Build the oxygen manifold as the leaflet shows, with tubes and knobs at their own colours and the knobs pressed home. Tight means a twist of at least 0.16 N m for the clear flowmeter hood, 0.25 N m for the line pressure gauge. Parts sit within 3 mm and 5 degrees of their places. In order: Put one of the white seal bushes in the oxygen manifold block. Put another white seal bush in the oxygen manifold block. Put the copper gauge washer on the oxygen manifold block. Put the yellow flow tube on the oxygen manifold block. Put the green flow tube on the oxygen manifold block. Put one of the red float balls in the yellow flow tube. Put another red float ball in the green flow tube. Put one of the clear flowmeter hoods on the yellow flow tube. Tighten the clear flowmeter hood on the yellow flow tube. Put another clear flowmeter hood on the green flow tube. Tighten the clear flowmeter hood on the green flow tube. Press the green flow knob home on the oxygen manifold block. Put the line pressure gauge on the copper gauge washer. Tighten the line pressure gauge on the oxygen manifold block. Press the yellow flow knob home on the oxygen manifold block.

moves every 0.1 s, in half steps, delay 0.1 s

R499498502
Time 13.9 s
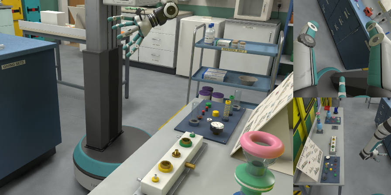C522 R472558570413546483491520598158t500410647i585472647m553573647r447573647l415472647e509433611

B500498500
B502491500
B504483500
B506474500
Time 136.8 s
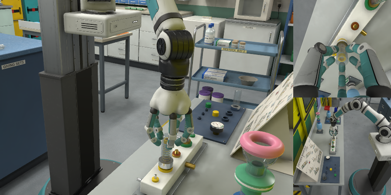C522 R518596415500600500573500431037t500474647i526491647m516521647r484522647l474491646e485467485

R500498503500392500500
R499498504500392500500
R498498503500392500500
R499498502500394500500
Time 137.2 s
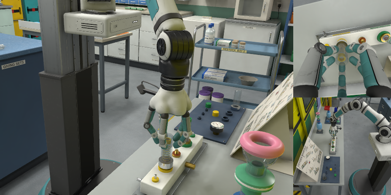C522 R518596415500600500600500505037t500474647i526491647m516521647r484522647l474491646e485467485

R499498502500394500500t500501500m499499500
R499496502500406500500t500505500i496502500m497496500r502497500l503501501
R499496502500426500500t500506500i495502500m496495500r503496500l504501501
R499496502500460500500t500506500i495502500m496495500l504502500
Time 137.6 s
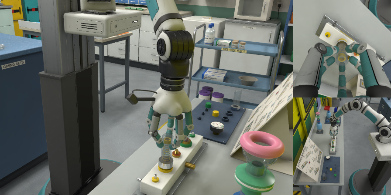C522 R518596415500600500569500573035t500475647i525492647m515520647r485521647l475492646e485467485

R499498504500496500500t500506500i494502500m496495500r503496500l506502500
R499498504498538499500t500501499i494502500m499499499r503496500l506502500
R500498503498578499500i499500500r503496500l506502500
R499500502500600500500t500508496i493503495m494492495r504495496l506502496
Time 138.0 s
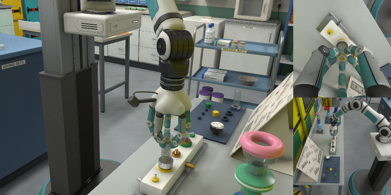C522 R518596415500600500564500576026t500479648i520493648m513517648r488517647l480493648e485467485

R499500502500604500500t500514494i486506492m489487492r507489493l512504492
R498500503500604500500t500517492i480508488m487483489r509485489l518505488
R499498504500606500500i481507489
R500498503500606500500r509484490l517504490
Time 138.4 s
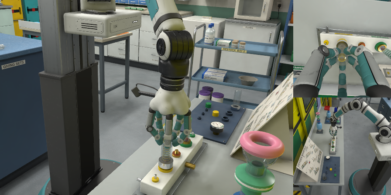C522 R518596415500600500599500511024t500481647i519494647m511516647r489517646l481494646e485467485

R500498503500606500500i483507490
R500498503500606500500
R499498502500604500500
R499498502498604499500
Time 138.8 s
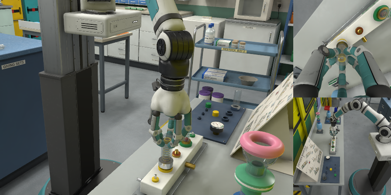C522 R518596415500600500578500437023t500481647i519494646m511516647r488517646l481494646e485467485

R499498502498606499500
R499498502500606500500m490483490l517505490
R499498502500604500500
R499498502500604500500
